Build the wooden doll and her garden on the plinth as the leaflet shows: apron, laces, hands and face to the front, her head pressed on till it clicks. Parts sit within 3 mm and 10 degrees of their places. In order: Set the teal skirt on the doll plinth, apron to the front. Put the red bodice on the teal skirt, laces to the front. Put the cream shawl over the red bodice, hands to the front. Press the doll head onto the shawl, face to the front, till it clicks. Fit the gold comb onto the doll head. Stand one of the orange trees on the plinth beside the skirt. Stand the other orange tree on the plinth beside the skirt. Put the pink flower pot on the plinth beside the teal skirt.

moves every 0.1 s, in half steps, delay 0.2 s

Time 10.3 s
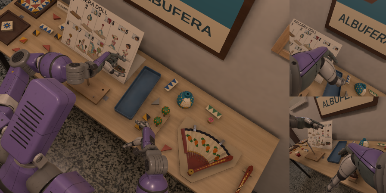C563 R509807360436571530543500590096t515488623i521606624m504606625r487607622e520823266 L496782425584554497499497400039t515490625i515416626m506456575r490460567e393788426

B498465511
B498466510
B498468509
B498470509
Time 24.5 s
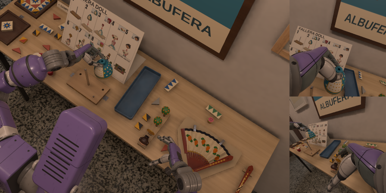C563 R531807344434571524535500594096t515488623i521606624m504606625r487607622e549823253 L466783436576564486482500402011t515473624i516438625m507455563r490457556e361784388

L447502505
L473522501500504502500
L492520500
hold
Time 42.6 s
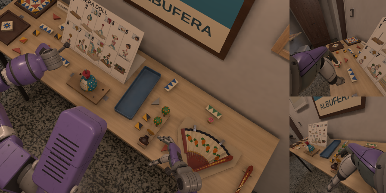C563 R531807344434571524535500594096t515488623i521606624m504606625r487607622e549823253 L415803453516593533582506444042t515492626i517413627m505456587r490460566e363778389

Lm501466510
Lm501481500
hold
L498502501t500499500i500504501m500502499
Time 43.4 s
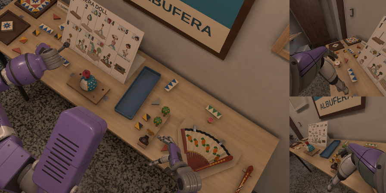C563 R531807344434571524535500594096t515488623i521606624m504606625r487607622e549823253 L412805455515594530583505444093t516509624i524401625m506400625r490460566e362779389

L425548560477494511500t500499500e514500510
L425552560477494511500e527506517
L432552557477494511500e538508522
L438556550479494511500
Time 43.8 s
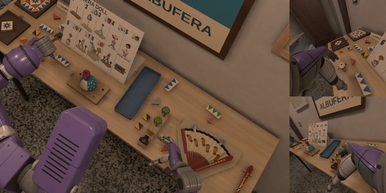C563 R531807344434571524535500594096t515488623i521606624m504606625r487607622e549823253 L396816467507599513585501447086t515504624i524403625m506402625r490460566e366779391

L454560536485494509500
L477558519
L490540508
L498516501
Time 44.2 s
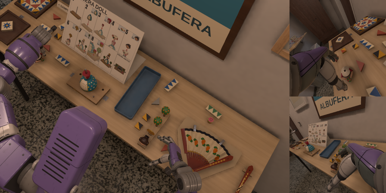C563 R531807345434571524535500594096t515488623i521606624m504606625r487607622e549823253 L385828476501600499587499451086t515504624i524403625m506402625r490460566e373782395

hold
hold
L502510500
L502520500
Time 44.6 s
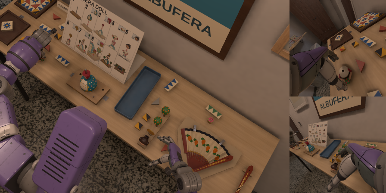C563 R531807344434571524535500594096t515488623i521606624m504606625r487607622e549823253 L384831476500600500587500451086t515504624i524403625m506402625r490460566e373783395

L502528500
L500532500
L500532500
L500530500
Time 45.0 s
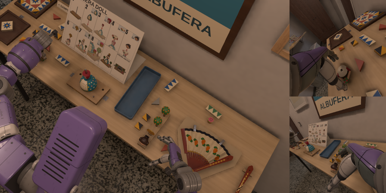C563 R531807344434571524535500594096t515488623i521606624m504606625r487607622e549823253 L384836476500600500587500451086t515504624i524403625m506402625r490460566e373785395

L500524500
L500516500
L500512498
hold
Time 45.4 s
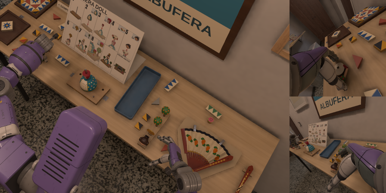C563 R531807344434571524535500594096t515488623i521606624m504606625r487607622e549823253 L384842476500600500587500451086t515504624i524403625m506402625r490460566e374787395

L500504500
Lm500501501
Lm500501501
hold
Lt500497500i500503500m500504500
Lt500495500i500506500m500505500
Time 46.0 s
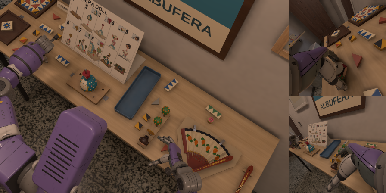C563 R531807344434571524535500594096t515488623i521606624m504606625r487607622e549823253 L384843476500600500587501451086t515504624i524403625m506402625r490460566e374787395

L500502500t500495500m500506500
Lt500495500i500506500
Lt500495500i500506500m500506501
Lt500495500i500506500m500506500
Lt500495500i500506500
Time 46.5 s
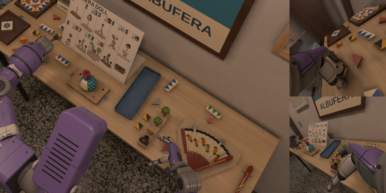C563 R531807344434571524535500594096t515488623i521606624m504606625r487607622e549823253 L384843476500600500587500451074t515498624i524411625m506406625r490460566e374787395

Lt499500500i500501500m500505500
Lm500505500
Lm500505500
Lm500505500
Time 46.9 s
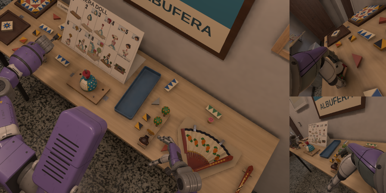C563 R531807344434571524535500594096t515488623i521606624m504606625r487607622e549823253 L384843476500600500587500451068t515495624i524414625m506411625r490460566e374787395

Lt501500500m500505501
hold
Lt501495500i500503500m500501500
Lt500492500i500504500m500502499r500500497
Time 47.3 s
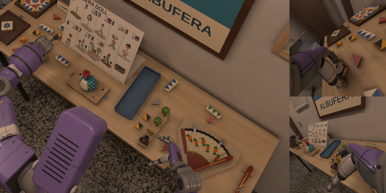C563 R531807344434571524535500594096t515488623i521606624m504606625r487607622e549823253 L384843476500600500587500451067t515496624i524414625m506414625r490460566e374787395

hold
Lt499492500i500504500m500504500r500500497
Li500505500r500500497
hold
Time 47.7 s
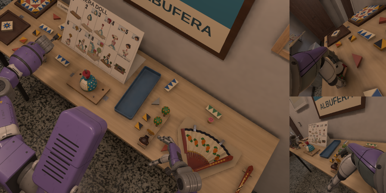C563 R531807344434571524535500594096t515488623i521606624m504606625r487607622e549823253 L384843476500600500587500451065t515494624i524415625m506414625r490460563e374787395

Lt501493500r500500497
hold
L502500500
L502482500r500499499
L502462500
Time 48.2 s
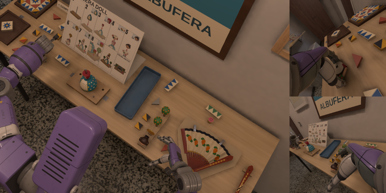C563 R531807344434571524535500594096t515488623i521606624m504606625r487607622e549823253 L384843476500600500587500451065t515494624i524415625m506414625r490460559e374787395

L503452497500502500500
L510454492500506500500e489478495
L525460484500516500500
L539466477498528500500
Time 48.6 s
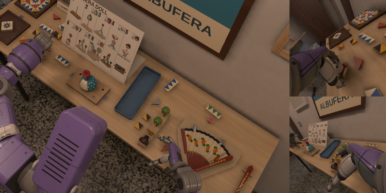C563 R531807344434571524535500594096t515488623i521606624m504606625r487607622e549823253 L385834475500600500586500449065t515495624i524416625m506415625r490459559e372784395

L544470472498536500500
L549470469500538500500
L551470468500538500500
L553470468498538500500
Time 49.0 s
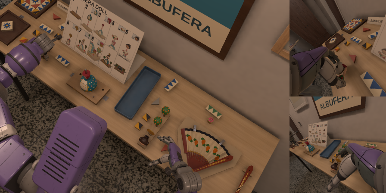C563 R531807344434571524535500594096t515488623i521606624m504606625r487607622e549823253 L394827470500600500572500430065t515495624i524416625m506415625r490459559e366782391

L551472470498536500500
L551472470500536498500
L551470470500536498500
L551470468498538500500
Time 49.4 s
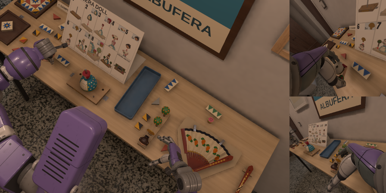C563 R531807344434571524535500594096t515488623i521606624m504606625r487607622e549823253 L406821463500600500549500413065t515495624i524416625m506415625r490459559e362781389

L553470468498538500500e493488496
L551470470500538500500e497488497
L551470470500538500500e496490499
L551470468498538500500
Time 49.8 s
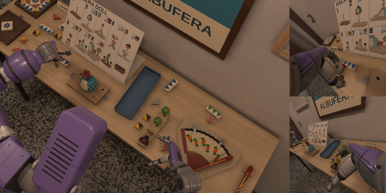C563 R531807344434571524535500594096t515488623i521606624m504606625r487607622e549823253 L417814456500600500523501403065t515495624i524416625m506415625r490459559e361779388

L553470468498536500500
L551470470499536498500
L551470468500538498500
L551470468500538500500
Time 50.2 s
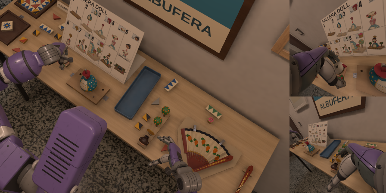C563 R531807344434571524535500594096t515488623i521606624m504606625r487607622e549823253 L428808449500600500495500400065t515495624i524416625m506415625r490459559e362777389

L551472470500536500500
L553470470498536500500
L553470468498538500500
L550472471500536500500e515484506
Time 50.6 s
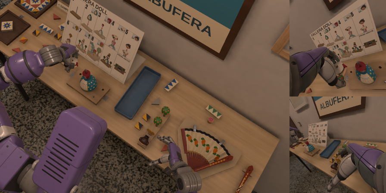C563 R531807344434571524535500594096t515488623i521606624m504606625r487607622e549823253 L439801442500600500468500405065t515495624i524416625m506415625r490459559e365776390

L544478474500536500500e516486508
L536488478500532500500e509494504
L527508484499520498500e505502503
L515524491
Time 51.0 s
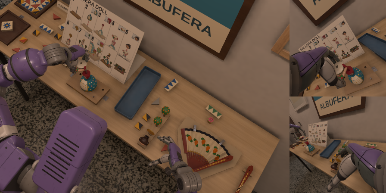C563 R531807344434571524535500594096t515488623i521606624m504606625r487607622e549823253 L449796436499600500444500417065t515495624i524416625m506415625r490459559e368773392

L505520497
hold
hold
hold
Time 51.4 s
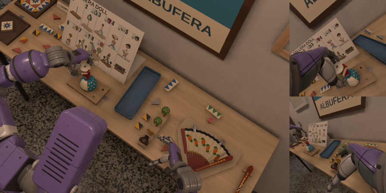C563 R531807344434571524535500594096t515488623i521606624m504606625r487607622e549823253 L451800435500600500442500419065t515495624i524416625m506415625r490459559e368775392

L500502498502500500500
L499504496504498499500
L499506496504498499500
L500506498
L500510500
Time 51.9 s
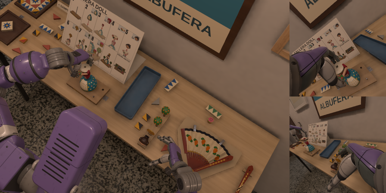C563 R531807344434571524535500594096t515488623i521606624m504606625r487607622e549823253 L451801434501600502442502418065t515495624i524416625m506415625r490459559e367775392

L500512502
L500512502
L500510500
hold
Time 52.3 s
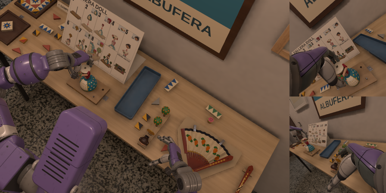C563 R531807344434571524535500594096t515488623i521606624m504606625r487607622e549823253 L451803434500600502442502418065t515495624i524416625m506415625r490459559e367776392

hold
hold
L500516500
L500530500
L498528500
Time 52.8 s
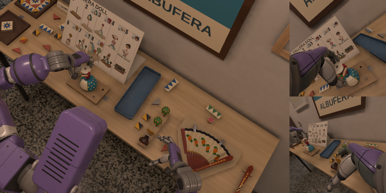C563 R531807344434571524535500594096t515488623i521606624m504606625r487607622e549823253 L451804434501600502442502418065t515495624i524416625m506415625r490459559e367777391

L500518500
L500514500
L500512500
hold
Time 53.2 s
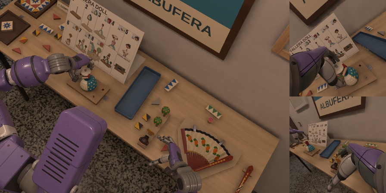C563 R531807344434571524535500594096t515488623i521606624m504606625r487607622e549823253 L451809434501600502442502418064t515495624i524416625m506415625r490459559e366778391

hold
Lt501494500i499503500r500499500
L500500500t500498500i500501500m500501500r500499500
Lt500501500i500499500m500499500r500501500
Lt500501500i500499500m500499500r500501500
Lt500502500i500498500m500498500
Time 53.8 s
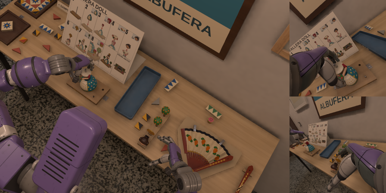C563 R531807344434571524535500594096t515488623i521606624m504606625r487607622e549823253 L451810434501600502442502418067t515496624i524414625m507414625r490459559e366778391

Lt500503500i500497500m500497500
Lt500505500i500493500m500494500r500500501
Lt500505500i500492500m500493500r500501504
Lt500503500r500501505
Lr500500505
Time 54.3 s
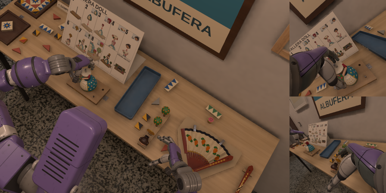C563 R531807344434571524535500594096t515488623i521606624m504606625r487607622e549823253 L451810434501600502442502418078t515501624i524407625m507407625r490459560e366778391

L500494500
L500474498t500499500r500500502
L500456498
L503448497r500500501
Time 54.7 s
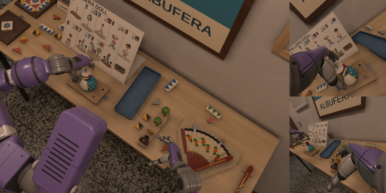C563 R531807344434571524535500594096t515488623i521606624m504606625r487607622e549823253 L451808434501600502442502418082t515502624i524405625m507405625r490460565e366778391

L509454490498498500500
L523468475498494493500
L539484458497488487500e515488506
L552498443496482483500e518492509
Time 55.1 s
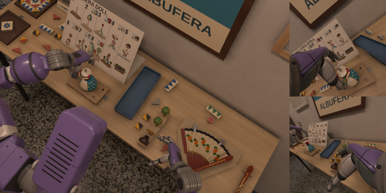C563 R531807344434571524535500594096t515488623i521606624m504606625r487607622e549823253 L453799431503600501444502417081t515501624i524405625m507405625r490460566e369775392

L560510435495480480500e524494510
L565516432493482480500
L565516430493482478500
L563514431493480478500
